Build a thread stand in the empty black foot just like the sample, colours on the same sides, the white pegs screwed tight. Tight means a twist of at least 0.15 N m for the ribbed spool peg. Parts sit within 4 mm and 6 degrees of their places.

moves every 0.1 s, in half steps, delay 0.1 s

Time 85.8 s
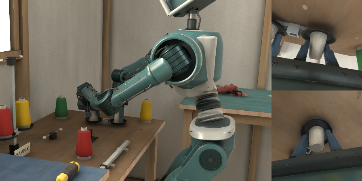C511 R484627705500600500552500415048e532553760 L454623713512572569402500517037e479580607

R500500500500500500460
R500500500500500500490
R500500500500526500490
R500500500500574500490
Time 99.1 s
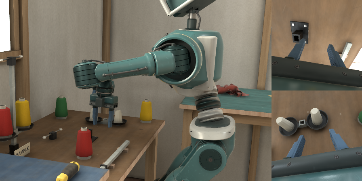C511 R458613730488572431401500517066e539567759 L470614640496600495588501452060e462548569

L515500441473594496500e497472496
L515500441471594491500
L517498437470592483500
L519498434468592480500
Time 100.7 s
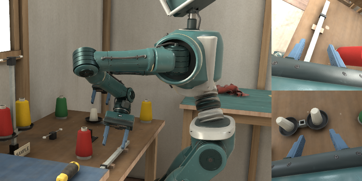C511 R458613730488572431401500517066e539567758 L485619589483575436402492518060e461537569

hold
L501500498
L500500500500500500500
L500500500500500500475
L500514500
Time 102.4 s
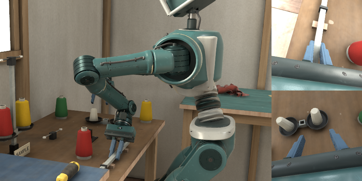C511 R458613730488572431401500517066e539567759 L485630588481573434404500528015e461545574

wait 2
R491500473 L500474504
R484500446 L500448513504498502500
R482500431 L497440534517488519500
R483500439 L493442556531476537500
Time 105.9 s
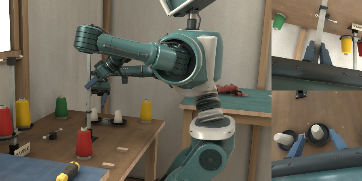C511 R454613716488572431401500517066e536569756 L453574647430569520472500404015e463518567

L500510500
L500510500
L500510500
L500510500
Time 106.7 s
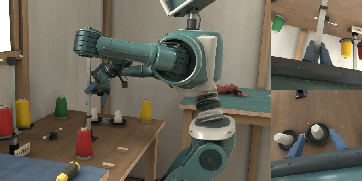C511 R454613716488572431401500517066e536569756 L453579646430569521472500404015e463521568

L500510500
L500512500
L501512498
L500510500
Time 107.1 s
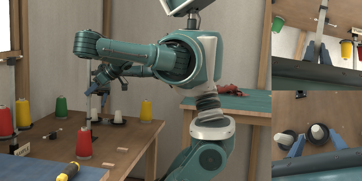C511 R454613716488572431401500517066e536569756 L453581646430569521472501404015e462523568

L500510500
L500510500
L500510500
L500510500
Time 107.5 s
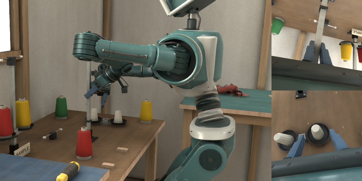C511 R454613716488572431401500517066e536569756 L453584646430569521472501404015e462524569

L500510500
L500510500
L500510500
L500500500
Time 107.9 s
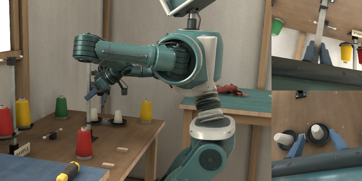C511 R454613716488572432401500517066e536569756 L453586646430569521472500404015e462525569

hold
hold
hold
hold
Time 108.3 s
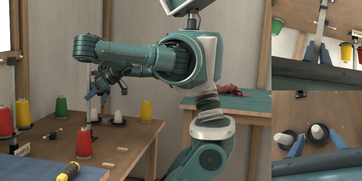C511 R454613716488572431401500517066e536570756 L453586646430568521472500404015e462525569

hold
L500500500500500500526
hold
hold
hold
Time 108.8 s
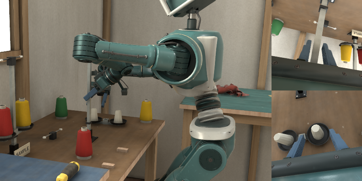C511 R454613716488572431401500517066e536570756 L453586646430568521472500404034e462525569

hold
hold
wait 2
R499516488500500500488
R498534477
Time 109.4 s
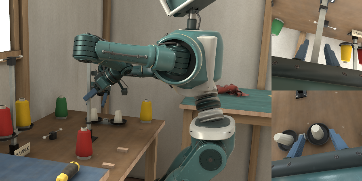C511 R454613716488572431401500517066e536569756 L453586646430568521472500404041e462525569

R498540472
R497536474
R495534478
R496532480
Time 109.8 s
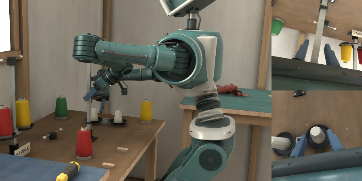C511 R454620711488572431401500517054e535573753 L453586646430568521472500404041e462525569

R499520488
hold
hold
R500500500500500500460
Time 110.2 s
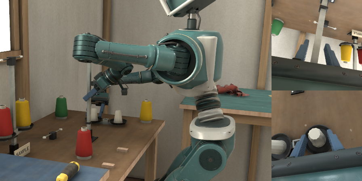C511 R453625708488572432401500517054e534575751 L453586646430568521472500404041e462525569

R500500500500500500460
R500500500500500500460
R500498500500500500460
hold
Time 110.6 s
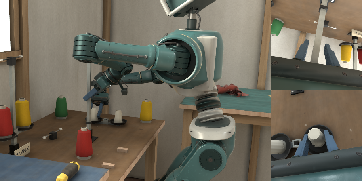C511 R453625708488572432401500517039e534575751 L453586646430568521472500404041e462525569

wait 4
R500498500
hold
hold
L527500491
L551500482504498497500
R500498500 L552500479518482486500
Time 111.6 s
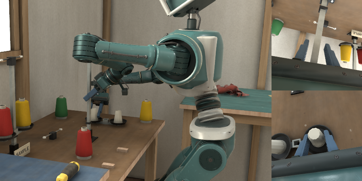C511 R453625708488572432401499517039e534575752 L455586646430568521472501404041e462526569

R500494500 L540500477534464472500
R502474496 L528502474547450458500
R504448491 L521500475554440453500
R511422477 L517498475555434451500
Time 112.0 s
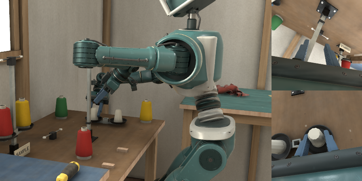C511 R453623708488572432401499517039e534574752 L464586641439576522498526403041e463531563

R517408460 L517498475551430449500
R523400449 L517498475546428447500
R525398443499498497500 L517498475541428447500e531512446
R526394442 L517498475535424446500
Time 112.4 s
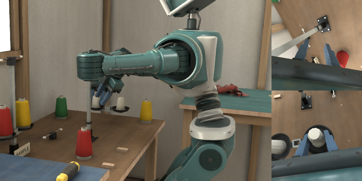C511 R456604700487572432402499517039e536569756 L468585635458587527557548433041e468538548

R526396442501502498500 L517496475529422445500
R521398443504524495500 L517496475525422443500
R516402448509548491500 L517496470519426447540
R515408454511566490500 L521492457514442458540
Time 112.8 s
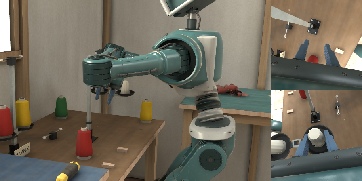C511 R461581688484573434403500524039e534562758 L471584630480593530596524489041e475540538

R514414458514574489500 L524490441509460471540
R513414460514576489500 L505506429506478483538
R515410460511580490500 L473530423
R516406459506586496500 L448552419
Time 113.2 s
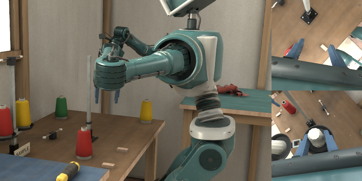C511 R464562678460581457428500569039e525549757 L474583618492594533597501523070e487539525

R514400458500588509500 L435562422500500500500
R515396456497588516500e421380411 L435562428
R517406460496580518500e452354410 L446550441
R517420466495568515500e487346421 L462534459
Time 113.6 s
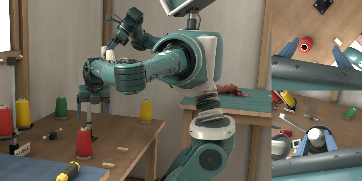C511 R467540669439579493484497599039e506527742 L462596601493594534597499523090e500539516

R514436476497552512500e511368436 L483516481
R509458486497534507500e516414457
R503482493e510462480
R501496498497504501500 L499500502
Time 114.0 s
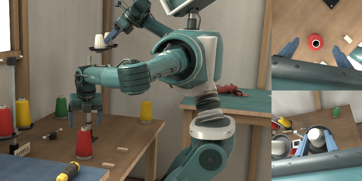C511 R470526663433572518525498597038e506500728 L457600596492594534597500523090e502539515

hold
R500498500499500502500
hold
hold
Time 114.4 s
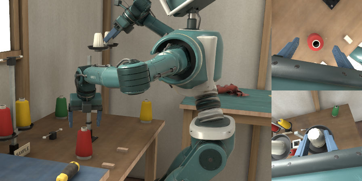C511 R470526663433572519527499596038e507499727 L457600596492594533597500523090e502539515

hold
R481502498e505492498
R465504494499502502500e509482495
R457504493e511476492
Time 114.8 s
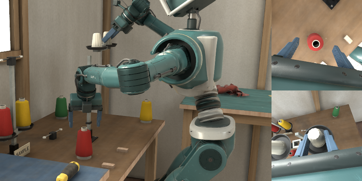C511 R467526663433572519527499596038e507498727 L457600596492594533597500523090e502539515

R456502490498500504500e508478488
R458504491498500504500e501490489
R463506493
R478514496499500502500
